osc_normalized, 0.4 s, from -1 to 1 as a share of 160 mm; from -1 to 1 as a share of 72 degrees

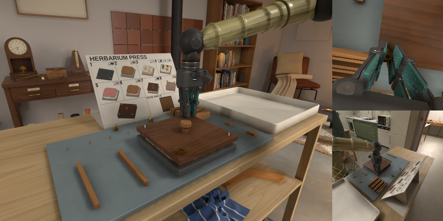R 735 -389 907, 0 -1 -100, 60 80 -1, 15. Base. Camera 539 235 1140, 39 -86 -34, -91 -42 1

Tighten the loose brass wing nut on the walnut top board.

[-0.003, -0.004, 0.005, 0.002, -0.009, -0.618, 0.74, 0.000, 0.000, 0.000]
